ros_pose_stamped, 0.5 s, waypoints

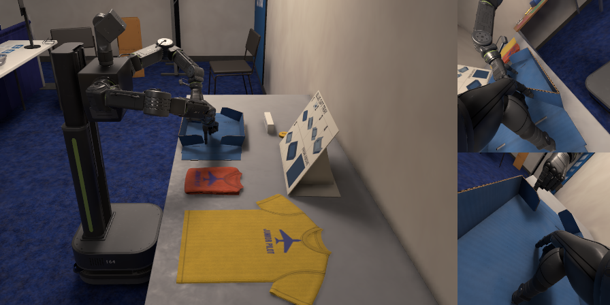R 496 -66 11, 1 1 -100, 17 99 1, 61, tips 13 -11 103, 13 88 104, 5 37 63, -8 34 56, -18 33 50. L 422 138 56, 0 0 -100, -8 100 0, 57, tips 13 11 103, 13 -81 106, 5 -37 63, -8 -33 56, -18 -32 50. Base. Camera 560 -1746 808, 2 89 -46, 100 -2 1
right_pose: {position: {x: 0.4964, y: -0.0660, z: 0.0107}, orientation: {x: 0.086, y: 0.996, z: 0.004, w: 0.004}}
right_gripper: {position: 0.0610}
right_thumb: {thumb_x: 0.0127, thumb_y: -0.0112, thumb_z: 0.1027}
right_index: {index_x: 0.0129, index_y: 0.0879, index_z: 0.1039}
right_middle: {middle_x: 0.0051, middle_y: 0.0368, middle_z: 0.0625}
right_ring: {ring_x: -0.0082, ring_y: 0.0338, ring_z: 0.0559}
right_little: {little_x: -0.0182, little_y: 0.0328, little_z: 0.0504}
left_pose: {position: {x: 0.4220, y: 0.1385, z: 0.0559}, orientation: {x: -0.042, y: 0.999, z: 0.000, w: 0.000}}
left_gripper: {position: 0.0568}
left_thumb: {thumb_x: 0.0127, thumb_y: 0.0107, thumb_z: 0.1028}
left_index: {index_x: 0.0131, index_y: -0.0806, index_z: 0.1055}
left_middle: {middle_x: 0.0049, middle_y: -0.0367, middle_z: 0.0628}
left_ring: {ring_x: -0.0083, ring_y: -0.0334, ring_z: 0.0558}
left_little: {little_x: -0.0182, little_y: -0.0324, little_z: 0.0504}
base: {forward: 0.0000, left: 0.0000, turn_left: 0.000}

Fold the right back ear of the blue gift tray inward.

right_pose: {position: {x: 0.4959, y: -0.0669, z: 0.0006}, orientation: {x: 0.086, y: 0.996, z: 0.000, w: 0.001}}
right_gripper: {position: 0.0461}
right_thumb: {thumb_x: 0.0147, thumb_y: -0.0028, thumb_z: 0.1047}
right_index: {index_x: 0.0138, index_y: 0.0756, index_z: 0.1064}
right_middle: {middle_x: 0.0051, middle_y: 0.0368, middle_z: 0.0628}
right_ring: {ring_x: -0.0082, ring_y: 0.0338, ring_z: 0.0561}
right_little: {little_x: -0.0179, little_y: 0.0323, little_z: 0.0499}
left_pose: {position: {x: 0.4321, y: 0.1553, z: 0.0580}, orientation: {x: -0.041, y: 0.999, z: 0.000, w: 0.000}}
left_gripper: {position: 0.0378}
left_thumb: {thumb_x: 0.0127, thumb_y: -0.0049, thumb_z: 0.0965}
left_index: {index_x: 0.0124, index_y: -0.0703, index_z: 0.0930}
left_middle: {middle_x: 0.0049, middle_y: -0.0367, middle_z: 0.0627}
left_ring: {ring_x: -0.0083, ring_y: -0.0333, ring_z: 0.0560}
left_little: {little_x: -0.0179, little_y: -0.0329, little_z: 0.0508}
base: {forward: 0.0002, left: -0.0001, turn_left: 0.000}
